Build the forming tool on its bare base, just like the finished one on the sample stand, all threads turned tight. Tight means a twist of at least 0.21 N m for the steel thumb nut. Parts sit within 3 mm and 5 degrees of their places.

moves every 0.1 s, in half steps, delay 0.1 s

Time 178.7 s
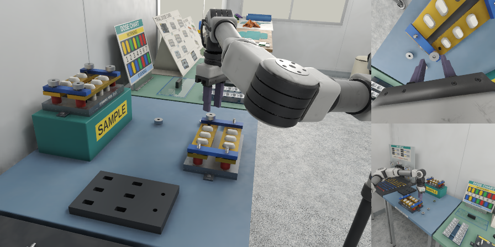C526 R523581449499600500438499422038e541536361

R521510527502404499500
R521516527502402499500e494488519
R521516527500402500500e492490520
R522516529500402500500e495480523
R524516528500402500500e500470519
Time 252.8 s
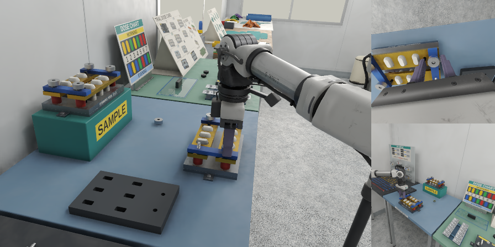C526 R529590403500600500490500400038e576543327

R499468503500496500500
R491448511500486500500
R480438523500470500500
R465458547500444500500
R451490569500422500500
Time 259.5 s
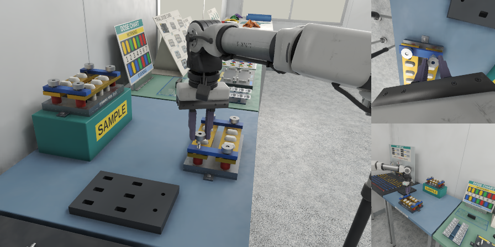C526 R513584407500600500402500480025e570522337

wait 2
R500506500
R500512500
R500516500
R500516500
R500514500
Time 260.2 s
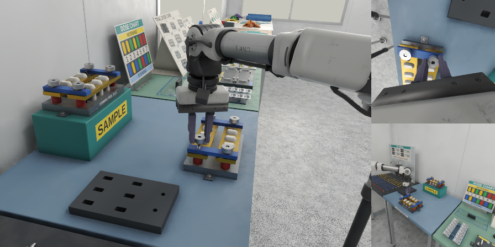C526 R512587407500600499402500480025e569523336

R500512500
R500508500
hold
R500502500
hold
R500502500500508500500
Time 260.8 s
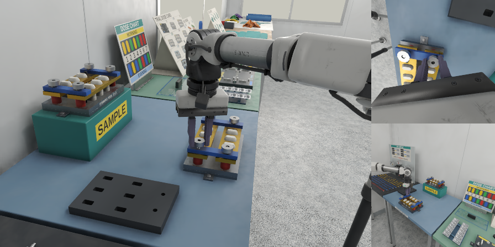C526 R512589407500600500402500480025e569524336

R500502500500546500500
R500502500500588500500e493534492
R500502500500612500500
R500502500500618500500
R500502500500618500500
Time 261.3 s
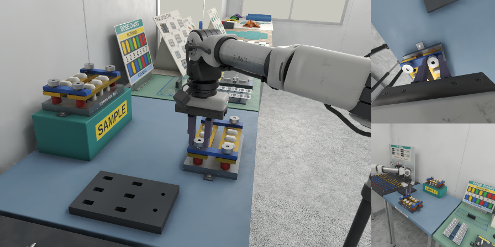C526 R512589407499600499409500541025e568529335

R498502501499618498500
R498502501499618498500e491534497
R498500501499616498500
R498500501499616498500
R498500501501618497500
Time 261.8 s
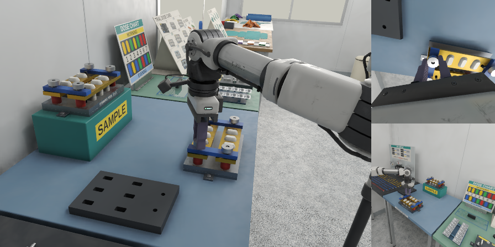C526 R513589407499600499489501599025e566536334

R498500501502618499500
R498500501500618500500e494530500
R498500501500618500500
R499500503502618499500
R499500503501618497500e498502501
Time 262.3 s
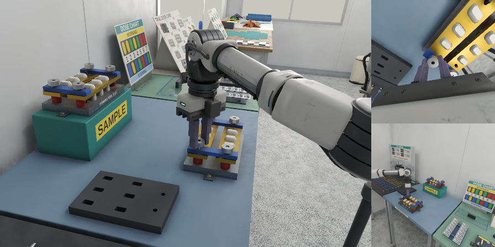C526 R513589407499600499581501558025e565543334

R499500503499616498500e502486499
R499500503501616497500
R499500503501618497500
R499500503499618498500e496508501
R501500502499618498500e501484502
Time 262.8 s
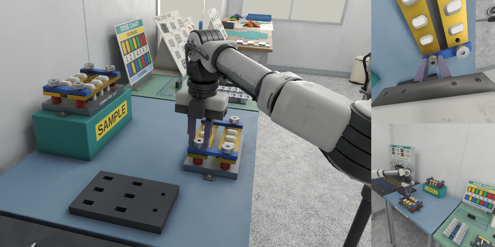C526 R512589407499600500591500459025e565544334

R501500502501618497500
R501500502501616497500
R501500502499616498500
R501500502499616498500e497496503
R501500502499618498500e501482502
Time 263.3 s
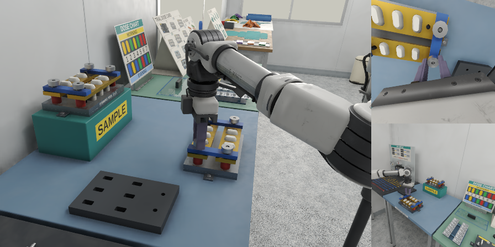C526 R512589407499600500510500400025e565545334

R500500500499610498510
R500500500499570498508
hold
R500500500500504500500
hold
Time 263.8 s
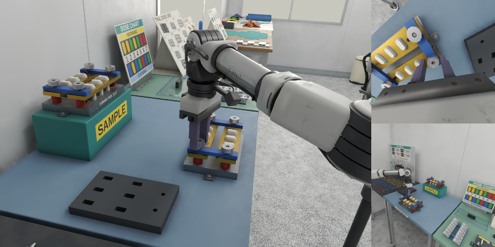C526 R512589407500600500450500414035e565544334

hold
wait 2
R500500500500454500500
R500500500500408500500
R500500500500386500500
R500500500500384500500
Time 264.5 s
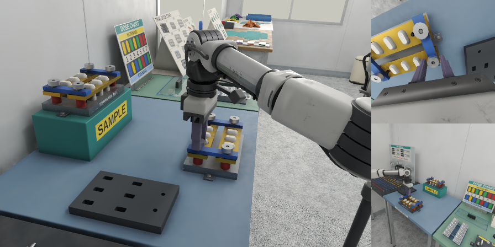C526 R512589407500600500479500402033e565542334

R500500500498382501500
R500500500498384501500
R500500500501384502500
R500500500501384502500
R500498500501384502500
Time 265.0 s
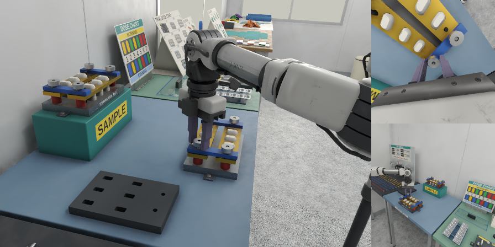C526 R512589407500600499574500433033e566536334

R500500500500384500500e508462506
R500500500500384500500
R500500500501384502500
R500500500501384502500
R502500499500384500500e503486503
